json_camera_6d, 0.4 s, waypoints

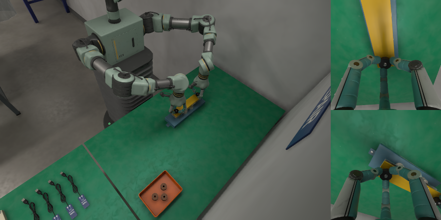R 63 3 1091, -5 59 80, 70 -55 45, 22, tips 0 -17 145, 16 8 145, -19 11 146. L 212 -106 1177, -4 59 80, -91 -36 21, 23, tips 0 18 146, 19 -11 146, -12 -14 144. Base. Camera 1787, 4 -58 -81
{"right": {"position": [0.063, 0.003, 1.091], "rotation": [-0.708, -0.587, 0.393, 0.705, -0.551, 0.447], "gripper": 0.022, "thumb": [0.000, -0.017, 0.145], "index": [0.016, 0.008, 0.145], "middle": [-0.019, 0.011, 0.146]}, "left": {"position": [0.212, -0.106, 1.177], "rotation": [-0.415, 0.722, -0.554, -0.909, -0.359, 0.213], "gripper": 0.023, "thumb": [0.000, 0.018, 0.146], "index": [0.019, -0.011, 0.146], "middle": [-0.012, -0.014, 0.144]}, "base": [0.000, 0.000, 0.000]}

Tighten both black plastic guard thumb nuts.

{"right": {"position": [0.064, 0.003, 1.089], "rotation": [-0.711, -0.585, 0.391, 0.702, -0.554, 0.447], "gripper": 0.025, "thumb": [0.000, -0.019, 0.145], "index": [0.018, 0.009, 0.145], "middle": [-0.021, 0.013, 0.147]}, "left": {"position": [0.211, -0.106, 1.175], "rotation": [-0.412, 0.724, -0.553, -0.910, -0.359, 0.208], "gripper": 0.026, "thumb": [0.000, 0.021, 0.146], "index": [0.020, -0.013, 0.146], "middle": [-0.016, -0.014, 0.144]}, "base": [0.000, 0.000, 0.000]}
